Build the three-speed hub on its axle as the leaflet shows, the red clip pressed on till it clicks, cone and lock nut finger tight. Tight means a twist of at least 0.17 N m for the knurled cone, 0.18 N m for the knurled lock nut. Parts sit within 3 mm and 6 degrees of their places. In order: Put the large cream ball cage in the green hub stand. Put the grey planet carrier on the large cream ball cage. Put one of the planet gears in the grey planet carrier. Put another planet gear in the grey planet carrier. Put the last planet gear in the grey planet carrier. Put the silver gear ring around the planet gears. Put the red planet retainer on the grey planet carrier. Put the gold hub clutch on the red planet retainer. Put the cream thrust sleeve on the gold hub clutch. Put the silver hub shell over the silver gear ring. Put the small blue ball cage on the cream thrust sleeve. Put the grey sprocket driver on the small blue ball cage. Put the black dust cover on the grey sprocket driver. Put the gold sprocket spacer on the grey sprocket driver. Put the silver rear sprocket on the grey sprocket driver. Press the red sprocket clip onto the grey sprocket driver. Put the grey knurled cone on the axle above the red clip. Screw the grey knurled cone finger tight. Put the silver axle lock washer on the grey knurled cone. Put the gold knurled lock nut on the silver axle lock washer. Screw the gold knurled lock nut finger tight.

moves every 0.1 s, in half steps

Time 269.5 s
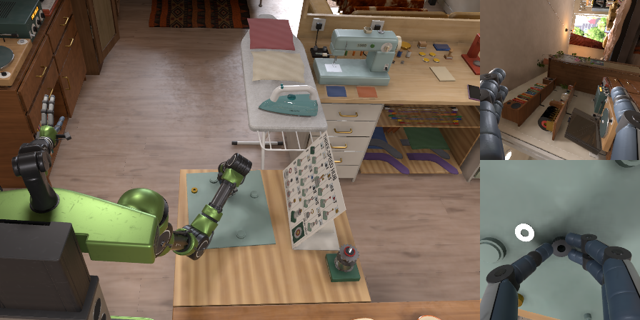C546 R508858552500600500561500421017t500483645i512515647m488517647e477839472 L342772571503468595501595532126t500575645i512426647m488426647e339847468

R505446496500506500500t500504499i500497499
R517428493500512500500
R532412486500516500500
R553398478500522500500
R574392469500528500500
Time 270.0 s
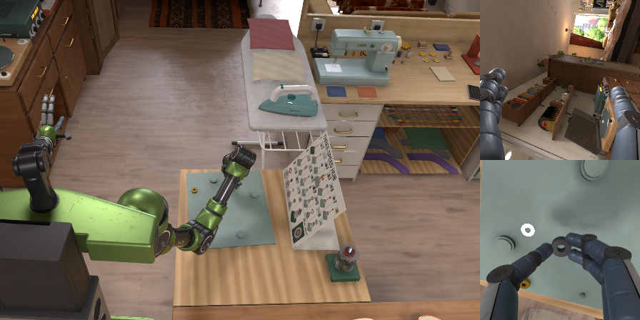C546 R514843550500600500553500415017t500483645i512515647m488517647e481835475 L342772571503468595501595532126t500575645i512426647m488426647e339847468

R589390460500534500500
R599394452500538500500
R604400446500540500500
R608406441500540500500
R610410437499542498500
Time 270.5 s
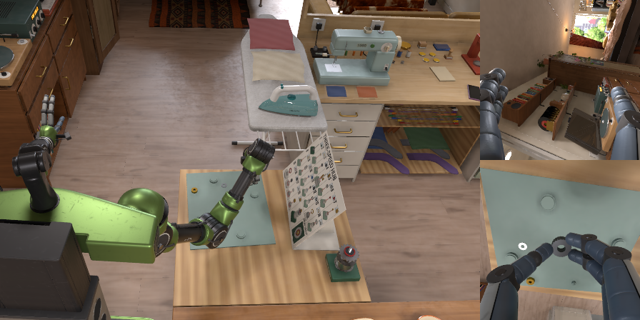C546 R533824541500600500531500405017t500483645i512515647m488517647e494827477 L342772570503468595501595532126t500575645i512426647m488426647e339847468

R610414434499542498500
R612418430499544498500
R612422426500544500500
R612426423500542500500
R613428420500540500500
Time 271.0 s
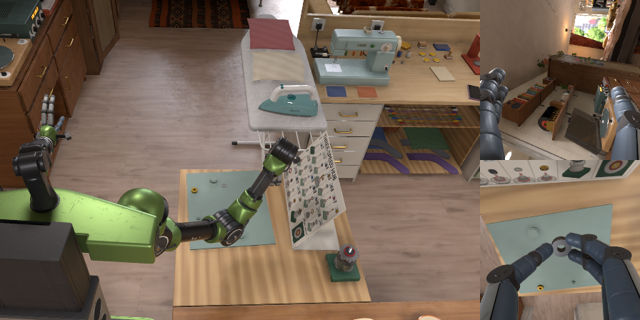C546 R555810528499600500503500400017t500483645i512515647m488517647e508817474 L342772570503468595501595532126t500575645i512426647m488426647e339847468

R611430419499534498500
R611432414499528498500
R609436413500518497500
R609438408
R609442405502500499500
